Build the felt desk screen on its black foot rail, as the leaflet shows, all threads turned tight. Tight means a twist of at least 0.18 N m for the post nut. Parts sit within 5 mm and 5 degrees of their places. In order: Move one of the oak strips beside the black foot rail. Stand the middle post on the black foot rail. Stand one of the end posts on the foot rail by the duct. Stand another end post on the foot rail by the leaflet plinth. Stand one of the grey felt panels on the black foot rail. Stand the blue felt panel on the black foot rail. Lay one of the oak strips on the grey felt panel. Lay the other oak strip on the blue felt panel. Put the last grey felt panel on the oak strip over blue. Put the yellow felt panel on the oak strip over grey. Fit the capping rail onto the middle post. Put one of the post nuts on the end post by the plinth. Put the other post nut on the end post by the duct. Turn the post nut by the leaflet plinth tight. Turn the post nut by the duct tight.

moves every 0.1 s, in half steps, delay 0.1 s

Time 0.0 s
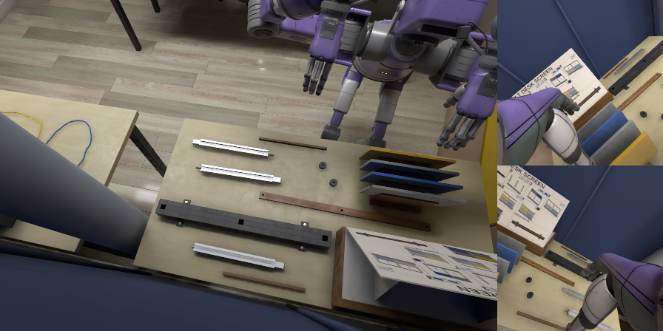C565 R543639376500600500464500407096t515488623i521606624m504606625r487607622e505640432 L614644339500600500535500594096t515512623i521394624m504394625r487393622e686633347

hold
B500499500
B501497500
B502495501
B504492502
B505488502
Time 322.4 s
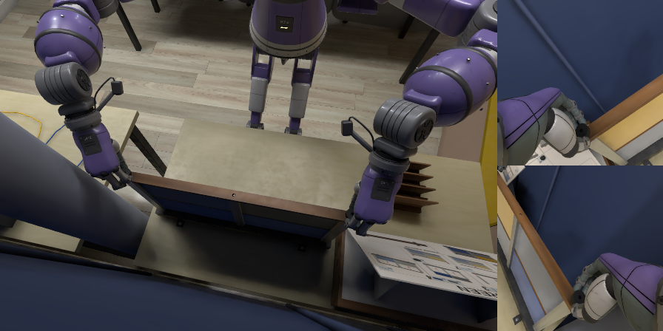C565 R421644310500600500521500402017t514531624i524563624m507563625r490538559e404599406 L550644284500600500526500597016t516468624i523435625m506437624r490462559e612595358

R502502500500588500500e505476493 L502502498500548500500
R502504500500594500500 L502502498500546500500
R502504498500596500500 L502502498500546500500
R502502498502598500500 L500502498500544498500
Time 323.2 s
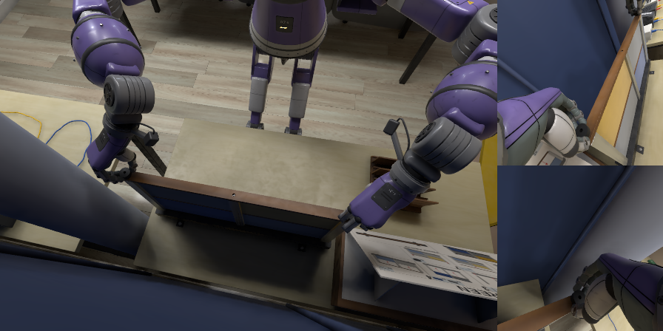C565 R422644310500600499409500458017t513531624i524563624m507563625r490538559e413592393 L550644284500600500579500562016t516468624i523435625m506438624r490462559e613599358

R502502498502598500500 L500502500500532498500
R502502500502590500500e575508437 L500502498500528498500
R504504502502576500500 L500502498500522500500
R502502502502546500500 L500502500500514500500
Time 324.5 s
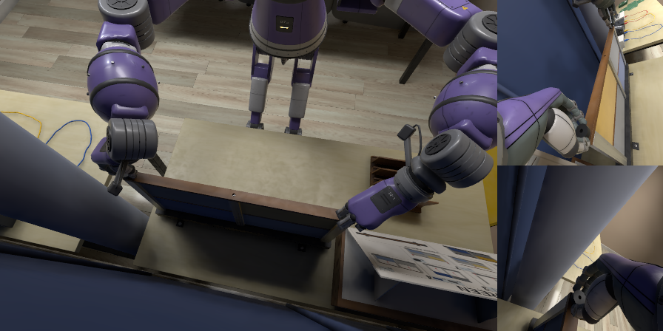C565 R422644310500600500407500537019t513530624i524563624m507564625r490538559e434595375 L550644284501600500587500549018t515469624i524434625m506437624r490462559e610600356

R500494498500486500500t500498500i500503500m500502500 L500498500500428502500t501502500m500498500
R500494500500472500500t500497500i500503500m500502500 L498500500500418502500
R498496500500456500500t500498500m500502500e459486533 L498500500500412500500
R498498500500430500500t501498500r500500501 L496500500500404500500t500502500i500501500m500499500r500500502
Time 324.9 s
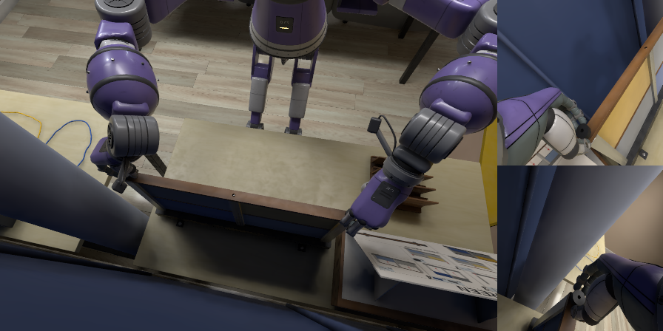C565 R422644310500600500404500527024t513528624i524567625m507567625r490538559e431594377 L550644284500600501552499585023t516471624i524432625m506434624r490462559e614596359

R498500500500406500500r500501504 L498500500500398500500t500502500m500498500r500499504e459478476
R498502502500396498500r500502506e424496573 L498500500500396500500i500501500r500499504
R498500502500394498500t501499500 L498498498500392500500t500501500i500499500r500499503
R498500500500394498500r500501504e440502575 L498498498500390498500t500501500i500499500m500499501r500499503
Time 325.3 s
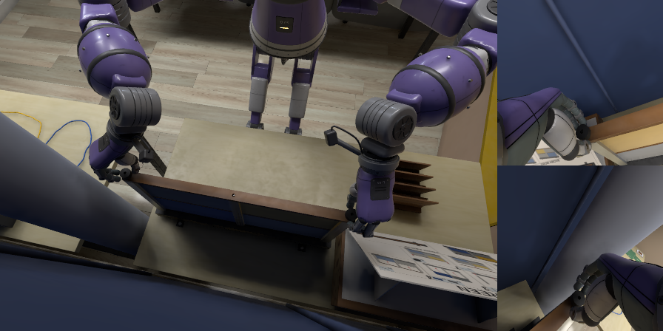C565 R422644310500600501406500466027t514526624i524568625m507568625r490539562e417592389 L550644284500600501484499599026t516473624i524432625m506433624r490461562e606591354

R500502500500394498500i499501500r500501502 L500504500502392498500
R500498500498394498500 L498502500502392498500e396500470
R498500500498398498500 L498500500502396500500
R496500500498402498500 L498500500500402500500t500501500r500500501
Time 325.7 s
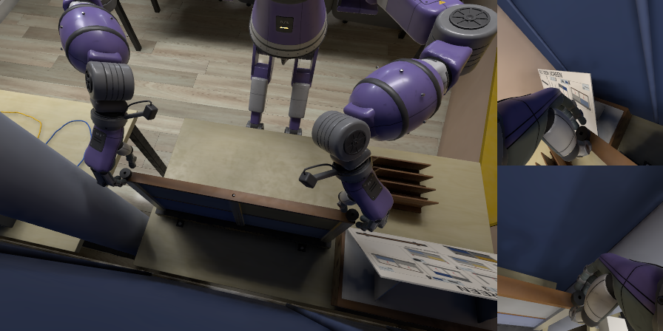C565 R422644310500600501457501410028t514525624i524568625m507568625r490540566e406594404 L550644283499600500419499558027t516474624i524432625m506432625r490460565e587591347

R496500498500406498500 L498504502502414500500e404510491
R498498496500420498500 L498502502502448498500
R500498498498438498500 L500498500500482498500r500499501
R500500500498462500500
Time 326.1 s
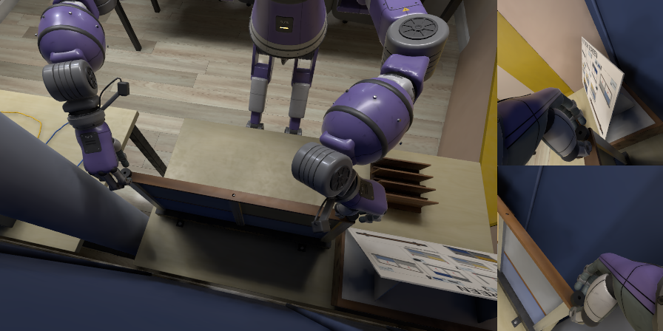C565 R422644310500600500521500402028t515525624i523569625m507568625r490540566e404597407 L549644284500600500400499504028t515475624i524432625m506432625r490460566e569592345

hold
hold
hold
hold
Rt500502500m500498500 L500502500500502500500t500499500i500503500m500503500
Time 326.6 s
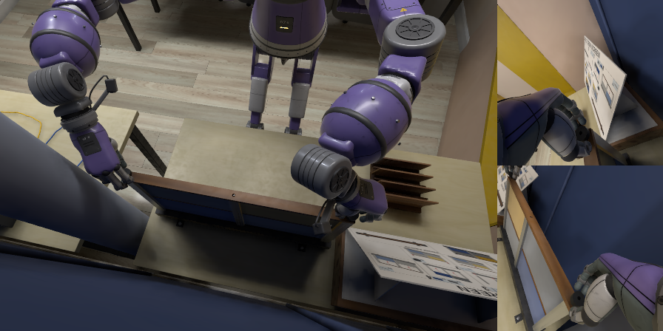C565 R422644310500600499537499407028t515525624i523569625m507568625r490540566e405599406 L549644284500600500400500503028t515475624i524432625m506432625r490460566e568592345

R500500500500504500500t500504500i500497500m500495500 L500500500500504500500t500496500i500505500m500505500
R500500500500506500500 L500500500500504500500m500505500
R500500500500508500500t500504500m500496500e498492504 L500500500500508500500i500504500
R500500500500526500500i500497501m499500500e497488506 L500500500500526500500t499500501
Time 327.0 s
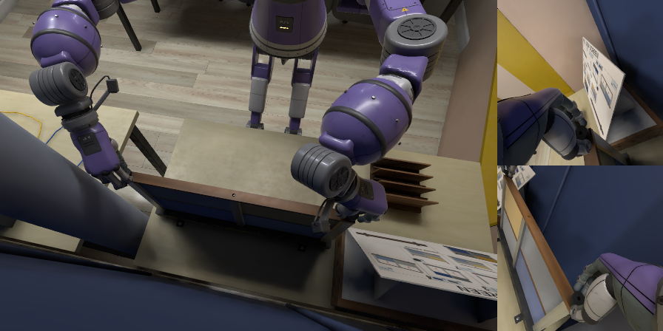C565 R422644310500600499535499406022t515528624i523566625m507565625r490540566e404599406 L549644284500600500400500505021t516472624i524436625m506436626r490460566e569592345

R500500500500546500500t500498500 L500500500500548502500t500489497i499506498m500506497r500500498
R502500502500564500500i500497500 L500500500500572502500t502476492i498511496m500511495r500500497e576476512
R502500502500572500500t502512497i499496498m500493498r500500499 L502500500500588500500t503472489i498513495m500513494
R502500500500578500500t503525492i499491496m500488495r500500497 L502500502500596500500t502476491i498512496m500510496r500500497
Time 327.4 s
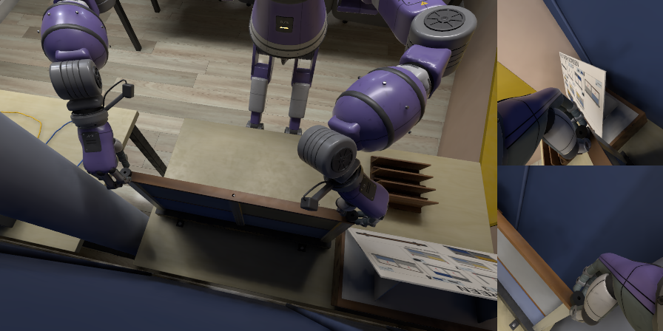C565 R422644310500600500499500400022t514527624i524564625m506565625r490540566e404596408 L549644283500600500410500544017t516470624i523437625m506438624r490459564e579590346

R502500498500582500500t504531488i498488495m500485493e517480472 L500500502500598500500t501478492i499513496m499510496r500500497
R502500498500586500500t503527489r500500497 L500498500500598500500t500480493i499512496m499509497
R502500498500588500500t503526490r500500497 L502500500500596502500t500482494m499508497r500500497e580504533
R502500498500588500500t502524491i499490497m499485494 L502500500500596502500t500484495i498509497m500507497
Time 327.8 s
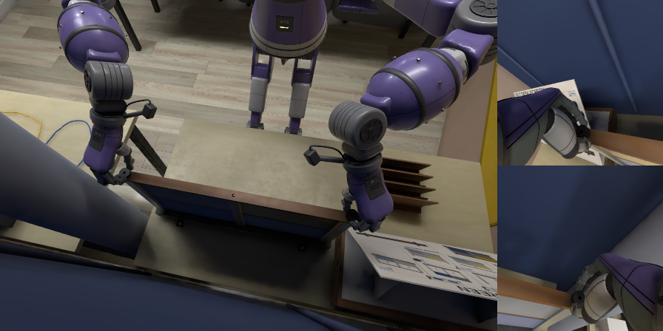C565 R422644310500600500443500418017t515532623i523563624m506564625r490540562e407593403 L549644284501600500462500592017t516470624i524437625m506439625r490459561e598588351

R500498500500588500500t502522492m499486494r500500497 L502500502500596502500t500487496i498508498m500506498r500499497
R500500500500588500500t502520493i499492498m499488495r500501497e551492438 L502500500500594500500t499488496i498507498m500505498r500499497
R502500498500588500500t502518494i499493498m500489496 L502500498500590500500t499489497
R502500498502588500500t501516495i499494498m500490496r500501498 L500500498500582502500m500504498r500499498
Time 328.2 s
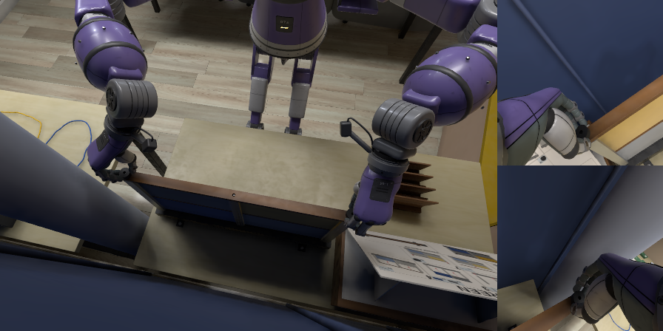C565 R422644310500600500405500468017t515531624i524562625m506564625r490541559e416591391 L550644284501600500529500596017t516470624i524437625m506438625r490459557e611591358

R502500500502586500500t501514495i499495498r500501498 L500500498502576502500t499489497e504518502
R500500500500578500500t501513496i499496499m499490496 L502500498500568500500m500504499r500499499
R500500500500564500500r500501499 L500500500500554500500
R500500502500538500500t502515496i499495499r500501499 L500498500500530500500t500487497i499508498m500505499
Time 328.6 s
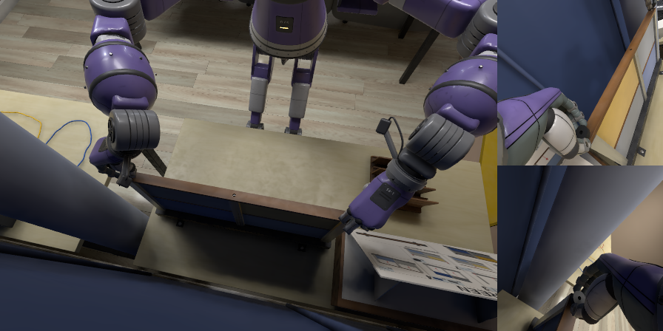C565 R422644310500600500404500526018t515531624i524563625m506564625r490542557e429593378 L550644283500600500573500568018t516471624i523437625m506438625r490457556e613595358

Rt502517495i499494498m500489496 L500500500500512500500t499492498i500506499m500503499r500499500
Li500505499
R500500500 L500500502t499493498
Rt501516496 Lt499494498m500502499
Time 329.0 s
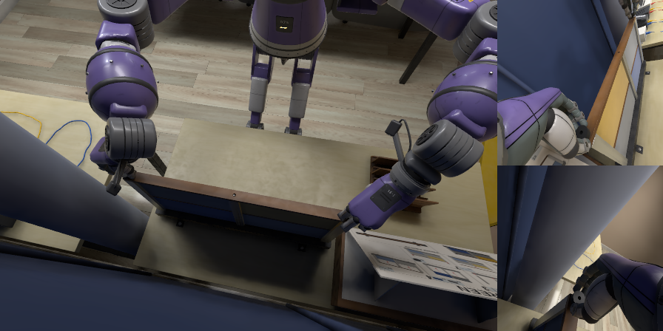C565 R422644310500600500407500537017t515531624i524563625m507564625r490543556e434594375 L550644284500600500579500561018t516471624i524437626m506438625r490457556e612597357

Rt501512497i499496499m499492497 Lt499495499i499503499m500501499
R500500500500498500500t500504499i500499500m500497499 L500500500500496500500t500498500i500501500m500501500
R500500500500492500500t500500499i500501500m500501500 L500500500500492500500t500500501i500499500m500499500
R500500500500476500500t500499500i500501500m500501500e479488512 L500500500500476500500t500501500i500498500m500499500
R500500500500458500500t500498500i500502500m500502500 L500500500500458500500t500501500i500498500m500498500
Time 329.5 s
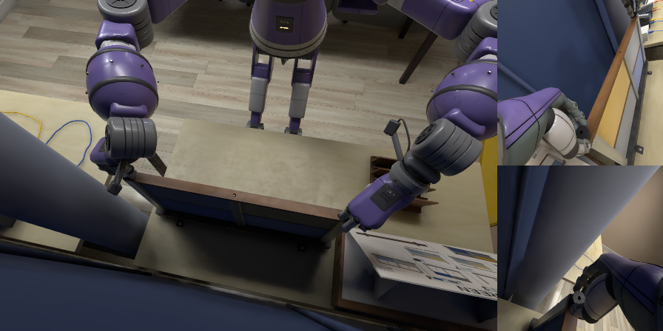C565 R422644310500600500406500535019t515530624i524563625m506564626r490543556e433594375 L550644284500600500577500563020t515472625i524437626m506438625r490456556e612597358

R498500502500432500500t500498500i500502500m500502500 L500500502500438500500t500502499i500497500m500497500e505472506
R498500502500410500500t500497500i500503500m500503500 L500500502500422500500t500504499i500496500m500496500
R498500502500400500500 L498498502500410500500t500502500
R500500500500398498500m500502500r500499502e432496574 L496500500500402500500i500497500m500497500r500501501
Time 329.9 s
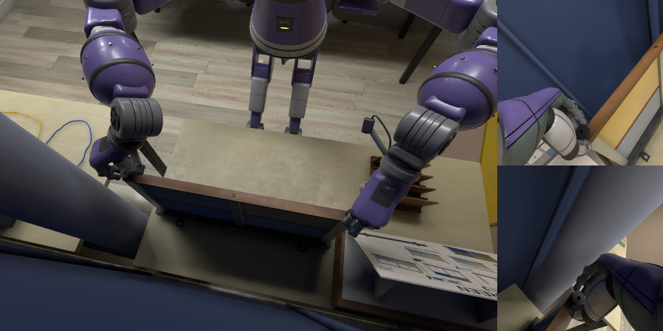C565 R422644310499600500401500489024t515527624i524566625m506567626r490543556e422591384 L550644284500600500545499589025t515474624i524433626m506434625r490456556e613592359

R500498500500396498500r500499505 L496500498500396500500i500499500r500502505
R500500500500394498500t500499500r500497506 L498500498500390500500r500501505e427480464
R498502502500396498500i500501500r500498506 L500500498500390500500r500501505
R498500500500396498500r500499505e468512554 L498498498500390500500r500501505e403492463
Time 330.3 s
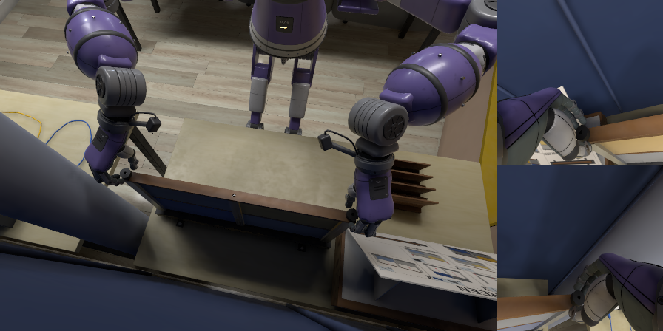C565 R422644310500600501436500423028t515526624i524568625m506569626r490541560e409592399 L550644284500600501472499596029t515476624i524431626m506431625r490458560e603588354

R498500500498400498500r500500504 L498502500502390500500r500501504
R496498498498408498500 L498502500502392498500r500501504
R496500498500420498500 L498504500502398498500
R498500496500430498500 L498500500502406500500e398518487
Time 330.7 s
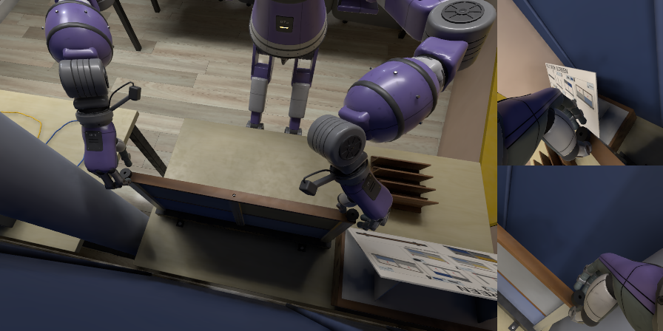C565 R422644311499600500503500400029t515525624i524568625m506569626r490540565e404595408 L550644283499600500412500548029t515475625i524431626m506431625r490459565e583588347

R500500498498452500500 L498502502502434500500
R500500500498480500500 L498500502500472500500
hold
hold
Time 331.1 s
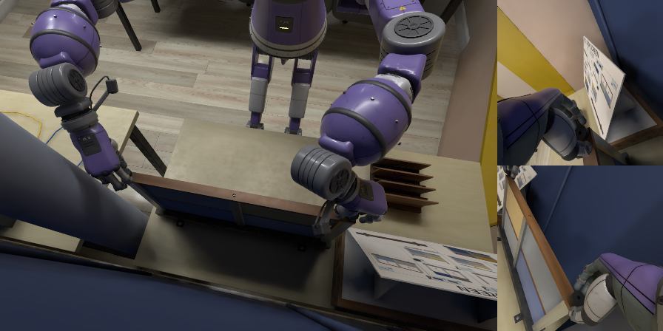C565 R421644310500600499537499407029t515525624i524568625m506569626r490540566e405598406 L549644283500600500400500502029t515475625i524431626m506431625r490460566e568591345

R500500500500504500500t500501500m500498499 L500502500500504500500t500498500i500502500m500501500
Rt500504500i500497500m500494499 L500502498500506500500t500495500i500506500m500505500
R500500500502506500500m500495500 L500500500500506500500t500495500i500506500
R500500500502508500500t500504500i500496500m500496500 L500498500500508500500t500497500i500502500m500502500
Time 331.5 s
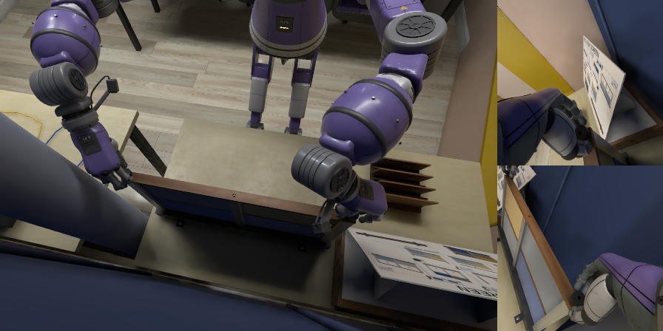C565 R422644310500600499535499406026t515526624i524568625m506567625r490540566e404598406 L549644283499600500400499504026t515474625i524433626m506433625r490460566e569591345

R500500500500526500500t500503500i500496500m500501500 L500500500500526500500t500491497i499505498m500504498r500500499
R500500500500546500500t500506499i499499500m500497499e495482513 L500500500500548500500t501481494i498509497m500508496r500500497
R502500500500562500500t502518494i499493498m499490496r500500498 L502500502500572500500t502476492i498512496m500511495
R502500500500572500500t504529488i498488495m499484493r500500497 L502498502500588500500t502477492i498512496r500500497
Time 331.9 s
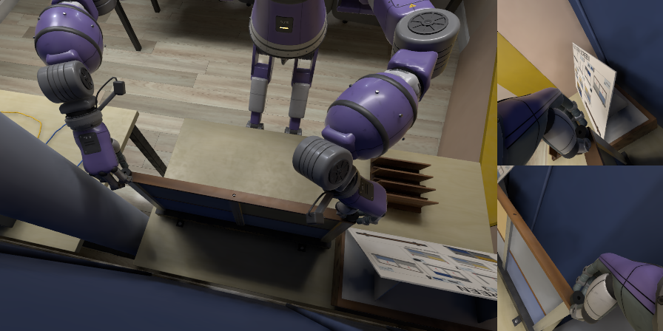C565 R421644310500600500517500401021t515529624i524564625m506565625r490540566e404596407 L549644283500600500403500523018t516470624i524436625m506436625r490460565e575590345

R502500500500580500500t504527489 L502498502500596500500t501478492i498513496r500500497e593482524
R502498500500584500500t503524491i498488496m500486494r500500497 L500498500500598500500t500479492i498512496
R502498500500586500500t503523492m500486495r500500497 L500500500500598502500t500481493r500500497
R502498498500586500500t503522492i498489497m500487495e533484450 L502498500500600502500t500482494i498511497m499509497r500500497e584506535
